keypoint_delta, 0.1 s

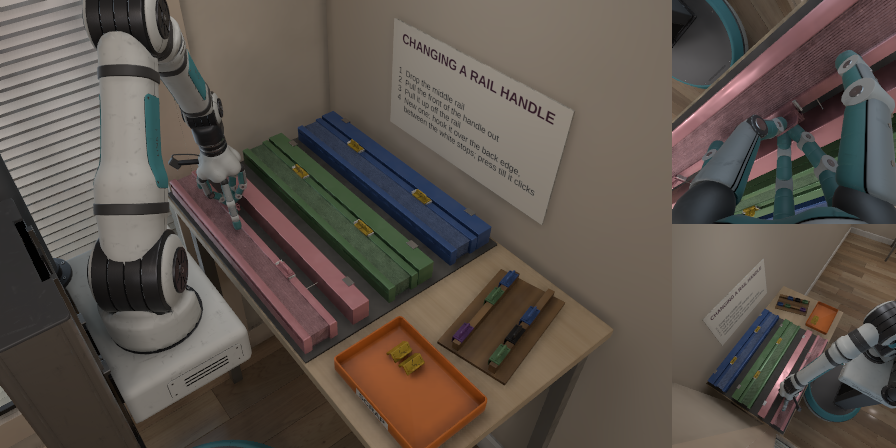R -279 919 1078, 7 100 5, 80 -8 59, 2, tips 0 -7 146, 89 -29 145, 7 7 147, -5 8 147, -89 -29 146. Base. Camera 942, -2 68 73, 100 3 0

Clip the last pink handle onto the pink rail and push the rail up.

R494503495504500504496500499t501513492i500500500m495491494r510487489l499500499 B500500500
